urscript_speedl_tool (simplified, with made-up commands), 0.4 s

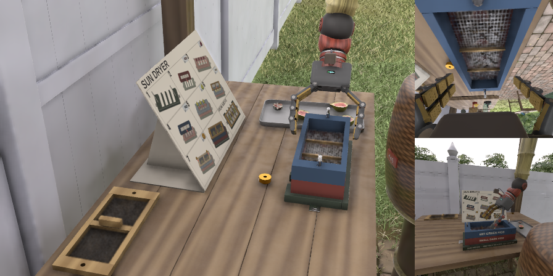R 263 563 1065, -17 77 -61, 96 0 -27, 132. Camera 672, -1 47 88, 100 2 0

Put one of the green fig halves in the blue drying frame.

speedl(in_tool([-0.044, -0.043, -0.148, 0.00, 0.18, -0.12]), a=5)
rq_move(78)
